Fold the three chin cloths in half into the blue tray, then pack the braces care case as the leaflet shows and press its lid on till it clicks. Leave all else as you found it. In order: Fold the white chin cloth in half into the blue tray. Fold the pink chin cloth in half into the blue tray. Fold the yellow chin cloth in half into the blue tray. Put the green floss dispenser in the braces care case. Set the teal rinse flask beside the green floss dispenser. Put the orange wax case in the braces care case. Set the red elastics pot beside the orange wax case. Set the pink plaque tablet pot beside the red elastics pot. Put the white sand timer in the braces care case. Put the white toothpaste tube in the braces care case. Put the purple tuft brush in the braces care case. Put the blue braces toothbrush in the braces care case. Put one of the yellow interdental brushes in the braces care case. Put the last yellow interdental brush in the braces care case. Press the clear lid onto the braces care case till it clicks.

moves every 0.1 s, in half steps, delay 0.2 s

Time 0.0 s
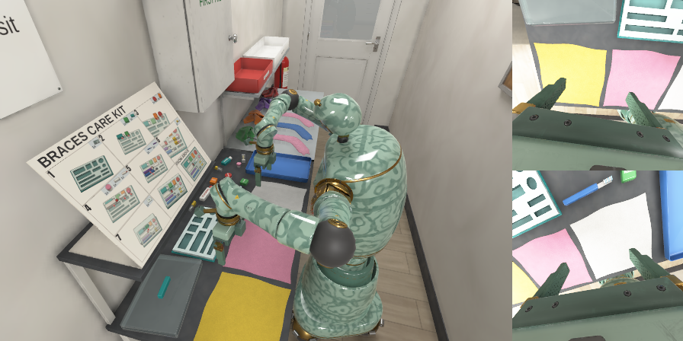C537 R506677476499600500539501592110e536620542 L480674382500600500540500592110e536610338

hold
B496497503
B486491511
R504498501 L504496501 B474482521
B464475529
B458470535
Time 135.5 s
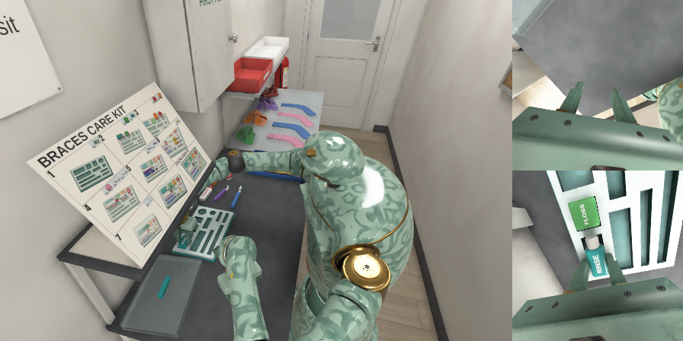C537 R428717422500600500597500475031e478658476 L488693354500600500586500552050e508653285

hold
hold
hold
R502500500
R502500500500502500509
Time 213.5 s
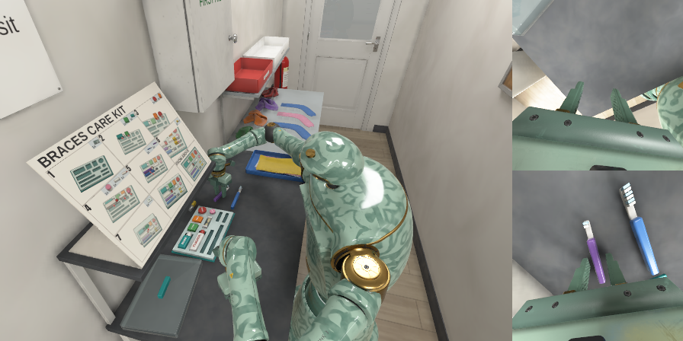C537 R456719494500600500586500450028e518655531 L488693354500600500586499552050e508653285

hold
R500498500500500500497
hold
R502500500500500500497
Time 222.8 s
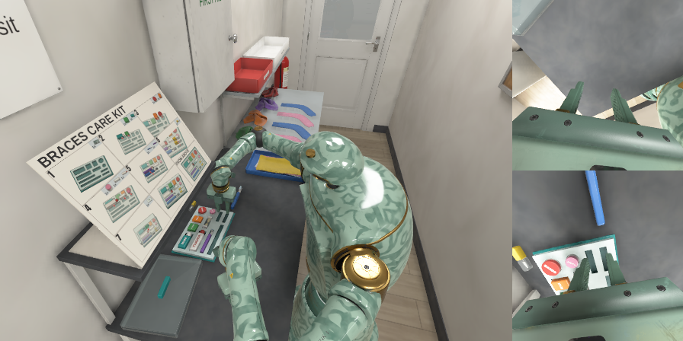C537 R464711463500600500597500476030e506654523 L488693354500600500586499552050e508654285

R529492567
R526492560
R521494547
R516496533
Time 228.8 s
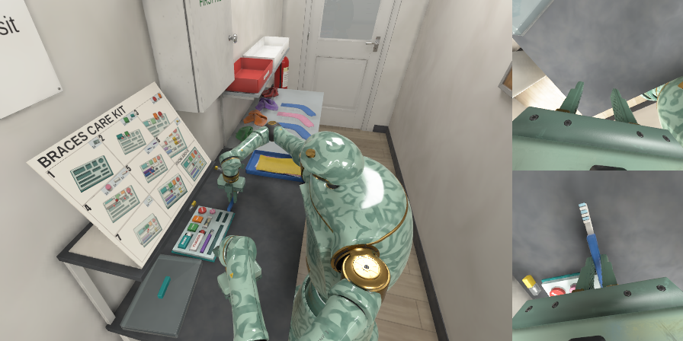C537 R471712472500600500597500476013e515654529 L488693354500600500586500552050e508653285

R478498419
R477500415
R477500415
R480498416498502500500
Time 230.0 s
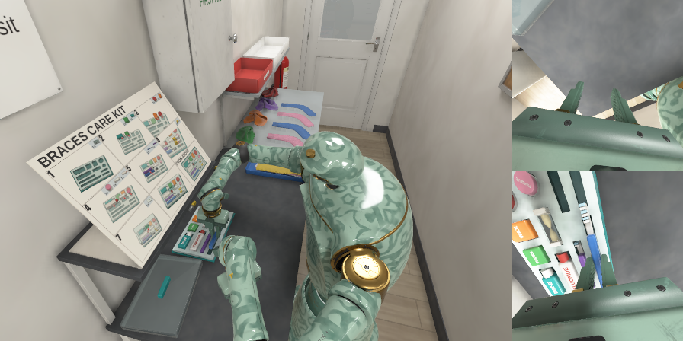C537 R457713424500600500597500475013e483659493 L488693354500600500586500552050e508653285

hold
hold
hold
R500500500
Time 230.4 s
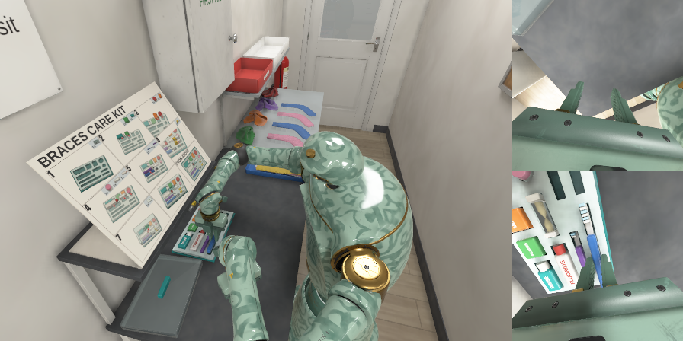C537 R457713423500600499597500475013e482659491 L488693354500600500586499552050e508653285

R500504500502500500500
R500506500
R500504500
R500504502
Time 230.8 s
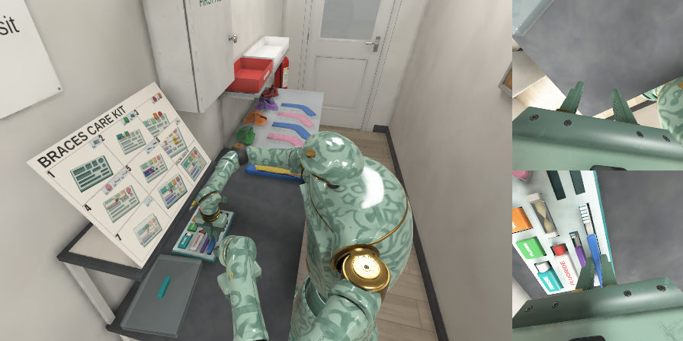C537 R457714423500600500597500475013e482659491 L488693354500600500586499552050e508653285

R502504502
R502504500
R500504500
R500506500
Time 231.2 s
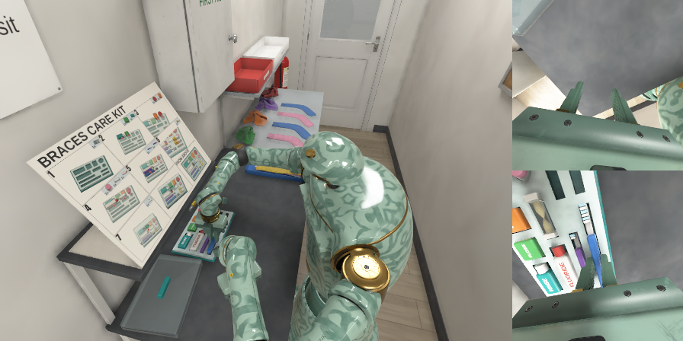C537 R457715423500600500597500475013e482660491 L488693354500600500586499552050e508653285

R502506502
R502506500
R500506500
R500506500
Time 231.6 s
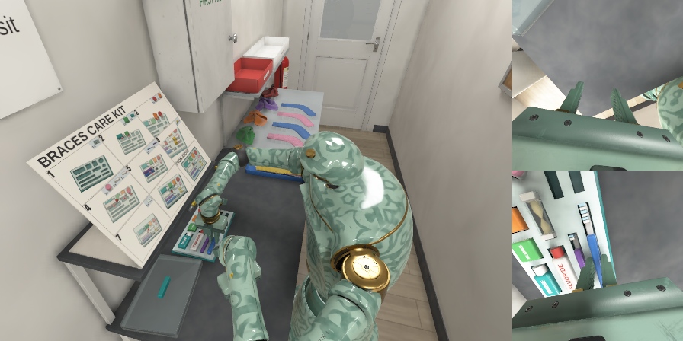C537 R457716423500600500597500475013e482660491 L488693354500600500586499552050e508653285

R502504500
R502498500
hold
hold
hold
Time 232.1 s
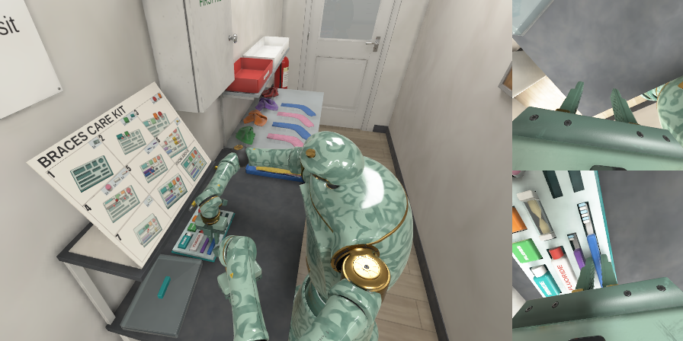C537 R457717423500600500597500475013e482661491 L488693354500600500586499552050e508653285

hold
hold
R500500502500500500506
hold
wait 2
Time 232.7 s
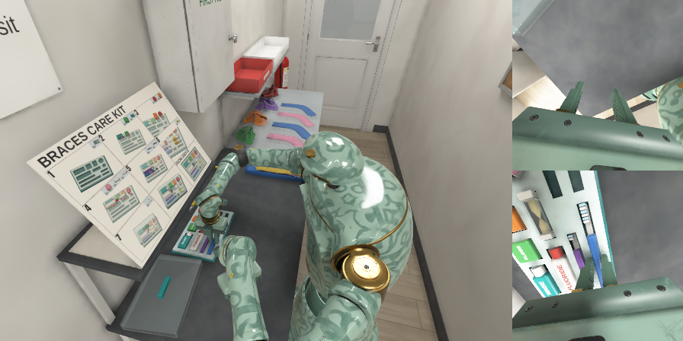C537 R457717423500600500597500475019e482661491 L488693354500600500586499552050e508653285

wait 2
R502488500
R502480500
R502476500
R502476500
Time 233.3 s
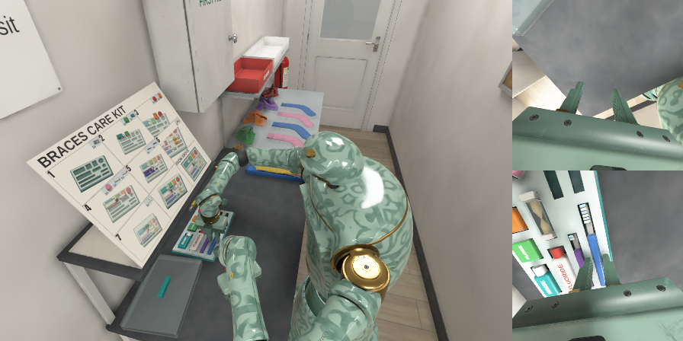C537 R457715423500600500597500475019e482659491 L488693354500600500586499552050e508653285

R500484500
hold
hold
hold
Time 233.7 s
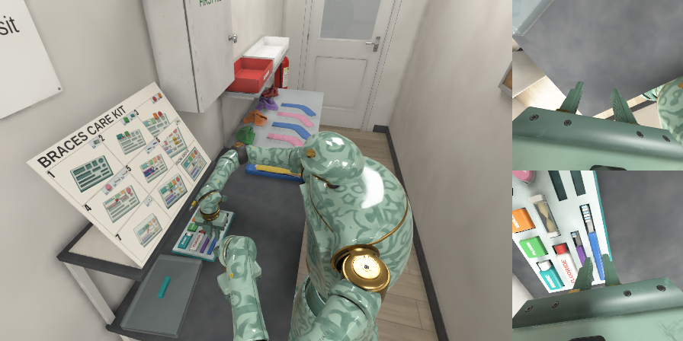C537 R457712423500600500597500475019e482658491 L488693354500600500586499552050e508653285

R505498513500496500540
R509498531500492500540
R513498550500490500538
R514500564500488500500
R516500572500484500500
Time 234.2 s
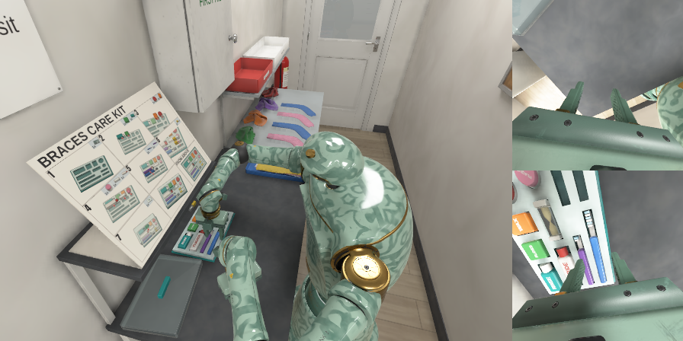C537 R458712427500600500598500479071e484657497 L488693354500600500586499552050e508653285

R516498574500482500500
R514498571500482500500
R510498563500482500500
R508500554502480500500
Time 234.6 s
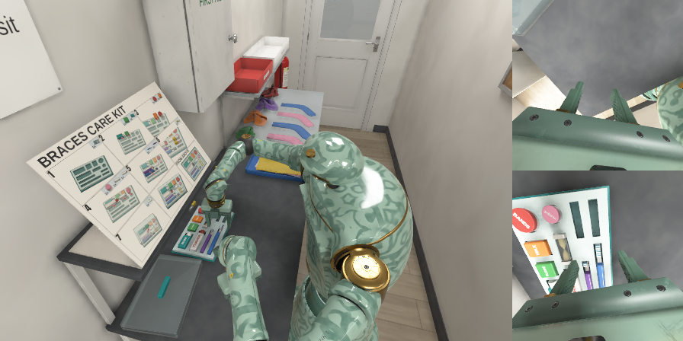C537 R461712443500600500600500490071e493655510 L488693354500600500586499552050e508653285

R506500544502478500500
R498496539504474501500
R492494539506470501500
R485492536506470501500
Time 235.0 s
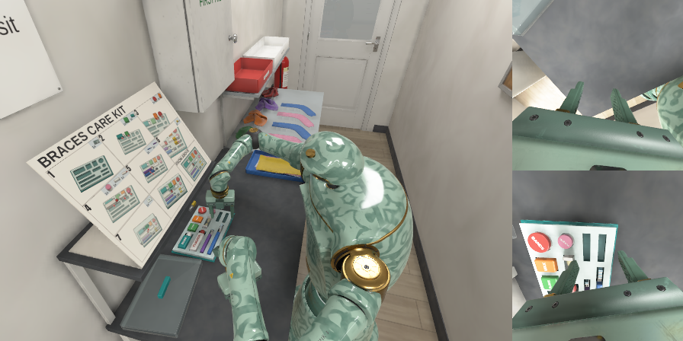C537 R462712454500600501600500506071e499653517 L488693354500600500586499552050e508654285

R479490535507470503500
R475488534507468503500
R472486533507468503500
R470488529507468503500
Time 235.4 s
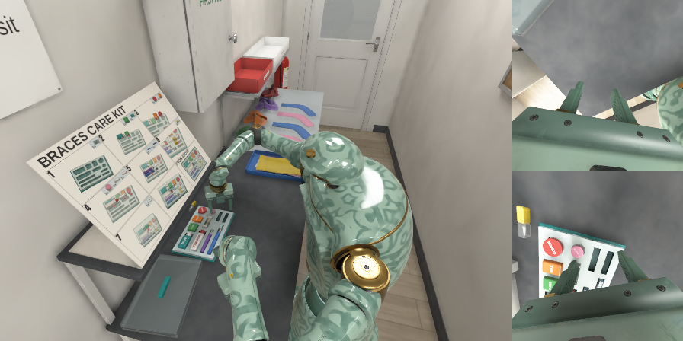C537 R459710462497600505595501530071e501650519 L488693354500600500586499552050e508653285

R467490526507468503500
R466492522507468503500
R467492516507468505500
R468496511505470505500
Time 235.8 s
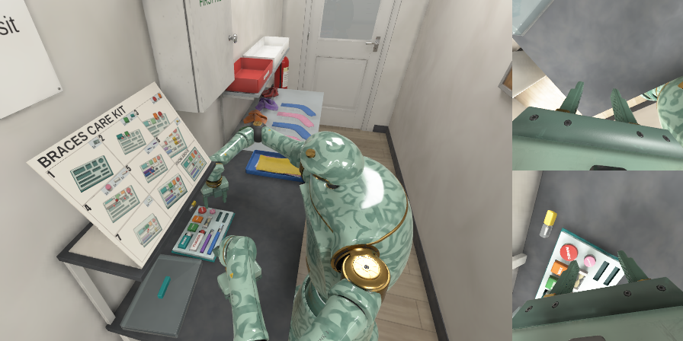C537 R452708468494599509585500552071e500647519 L488693354500600500586500552050e508653285

R467498509505470505500
R465500510503468505500
R467502507503468505500
R467502507503468505500
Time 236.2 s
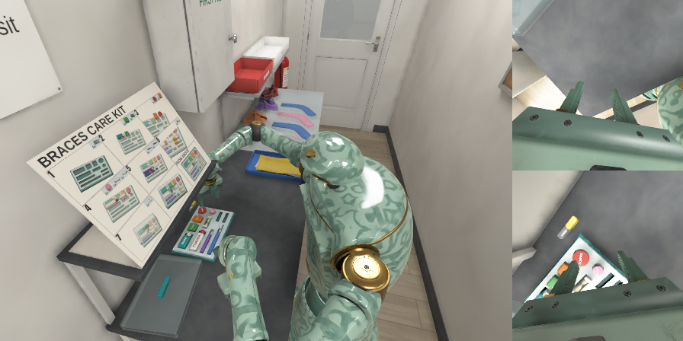C537 R444707471489599511571500571071e499646518 L488693354500600500586500552050e508653285

R465502508504468507500
R465502508504468507500
R465504508503470505500
R467506507503472505500
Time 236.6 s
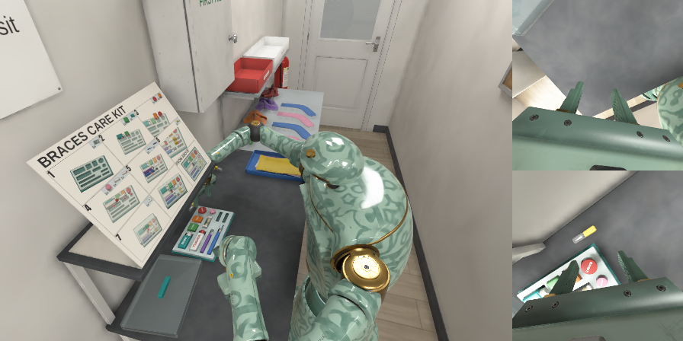C537 R436708473482598510551501586071e498646517 L488693354500600500586500552050e508653285

R471506506503474505500
R479504505501480504500
R484502503501486504500
R492500502
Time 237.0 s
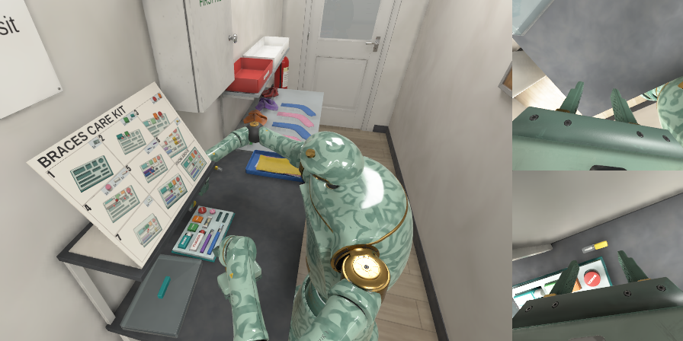C537 R429709474477597508533500595071e497647516 L488693354500600500586499552050e508653285

hold
R500498500500500500500
hold
hold
hold
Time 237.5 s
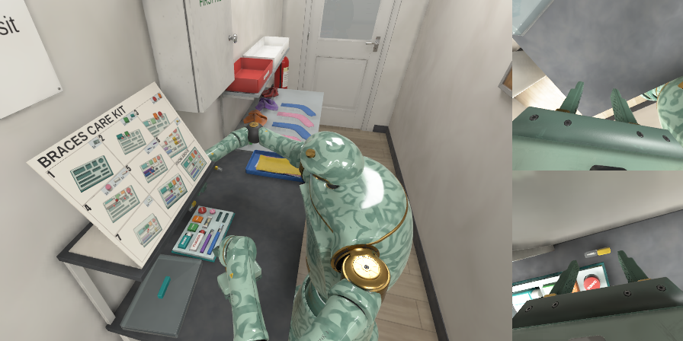C537 R428709474475597507528500596071e497647516 L488693354500600500586499552050e508653285

R500500500
R498504500
R497508503
R497510503
R498510500500498500500
R498510500
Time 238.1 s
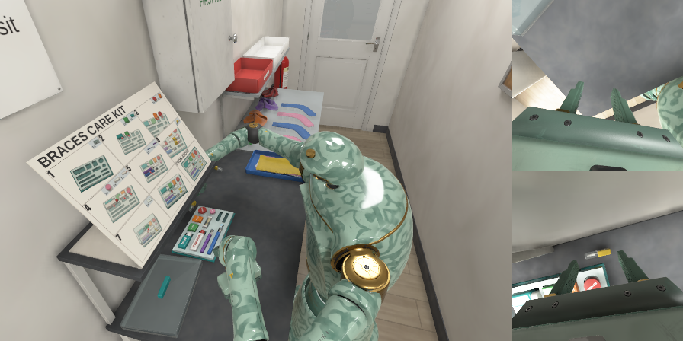C537 R427711475475597507528500596071e497648515 L488693354500600500586499552050e508653285

R496510501
R496508501
R498508500
R498510500
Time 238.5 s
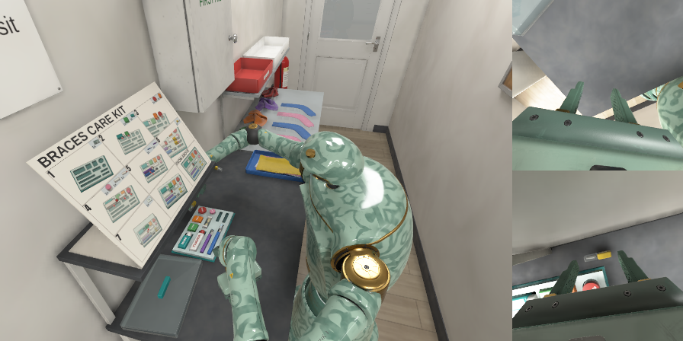C537 R426713475475597507528500596071e496649515 L488693354500600500586499552050e508653285

R498510500
R498510500
R498510500
R498510500
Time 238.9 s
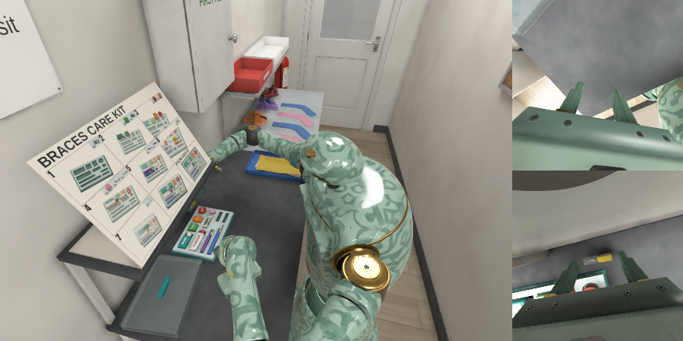C537 R425716475475597507527500596071e496650514 L488693354500600500586499552050e508653285

R500508500
hold
hold
hold
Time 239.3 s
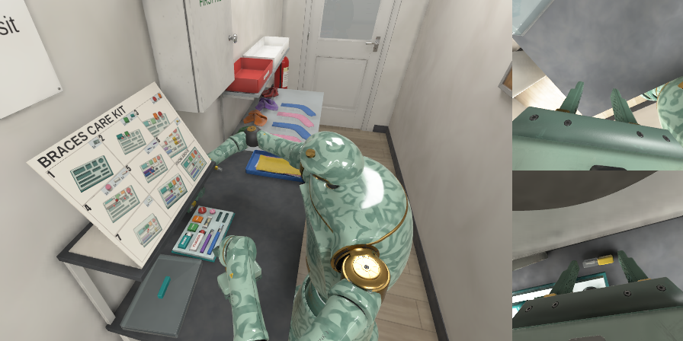C537 R425718475475597507528500596071e495651514 L488693354500600500586499552050e508653285

R500498500500500500497
hold
R502498500500500500497
hold
R500498502500500500497
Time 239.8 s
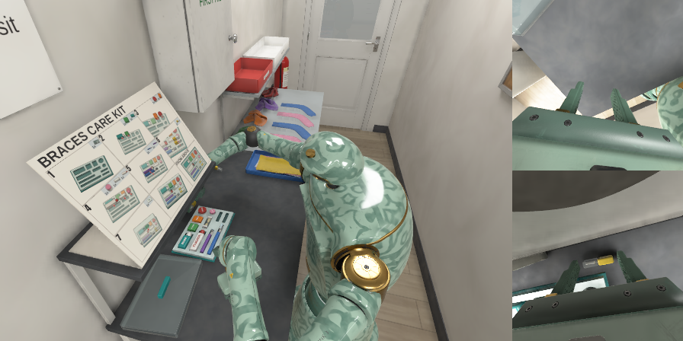C537 R425718475475597507528500596066e495651514 L488693354500600500586499552050e508653285

hold
R502500500500500500497
hold
R502498500500500500497
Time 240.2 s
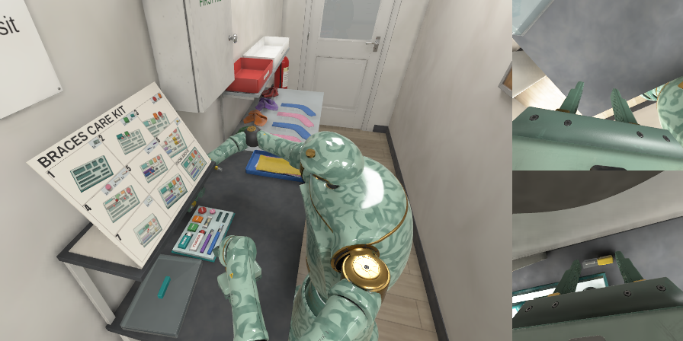C537 R425718475475597507528500596060e495651514 L488693354500600500586499552050e508653285

R500498500
R500498500500500500497
hold
R502500500500500502497
